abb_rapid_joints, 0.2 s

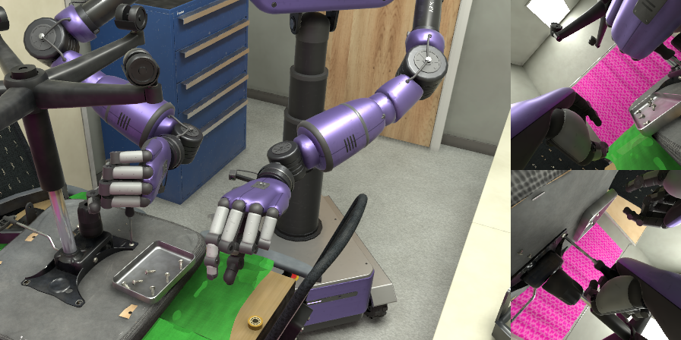R joints 0 63 -45 118 -57 -96 18, 547 -759 921, 15 -98 15, 99 16 4, 0, tips 61 113 179, 36 74 111, 9 70 112, -18 66 103, -39 65 96. L joints 54 -19 -98 52 140 39 -77, 754 -480 793, 57 -42 -71, -52 49 -70, 25, tips 26 -46 218, 37 -119 220, 3 -76 130, -18 -70 116, -37 -69 104. Torso joints 506. Camera 1647 -705 1605, -81 26 -52, 29 96 2
T_ROB_R: MoveAbsJ [0.0,63.2,-45.1,118.1,-56.7,-96.0,17.9], vmax, fine, tool0;
T_ROB_R: g_MoveTo 0.0;
T_ROB_R: Set_thumb [61.1,113.5,178.7];
T_ROB_R: Set_index [35.9,73.6,111.2];
T_ROB_R: Set_middle [9.4,70.5,111.7];
T_ROB_R: Set_ring [-17.5,66.3,102.5];
T_ROB_R: Set_little [-38.5,65.1,95.6];
T_ROB_L: MoveAbsJ [54.5,-18.9,-98.3,52.0,139.7,39.1,-76.8], vmax, fine, tool0;
T_ROB_L: g_MoveTo 25.0;
T_ROB_L: Set_thumb [26.2,-46.1,218.1];
T_ROB_L: Set_index [37.1,-118.6,219.6];
T_ROB_L: Set_middle [2.8,-76.0,129.7];
T_ROB_L: Set_ring [-17.9,-70.4,115.8];
T_ROB_L: Set_little [-37.1,-68.5,104.4];
Set_torso [506.0];

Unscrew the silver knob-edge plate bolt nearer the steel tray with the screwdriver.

T_ROB_R: MoveAbsJ [0.1,63.6,-45.2,118.5,-56.0,-95.7,15.7], vmax, fine, tool0;
T_ROB_R: Set_thumb [60.6,114.6,178.0];
T_ROB_R: Set_index [36.0,73.8,111.2];
T_ROB_R: Set_middle [9.4,70.4,112.0];
T_ROB_R: Set_ring [-17.6,66.4,102.2];
T_ROB_R: Set_little [-37.9,66.0,95.0];
T_ROB_L: g_MoveTo 24.8;
T_ROB_L: Set_thumb [26.3,-46.2,218.1];
T_ROB_L: Set_index [35.6,-118.2,219.4];
T_ROB_L: Set_middle [2.8,-76.3,130.0];
T_ROB_L: Set_ring [-16.9,-70.4,115.8];
T_ROB_L: Set_little [-36.4,-68.5,104.2];
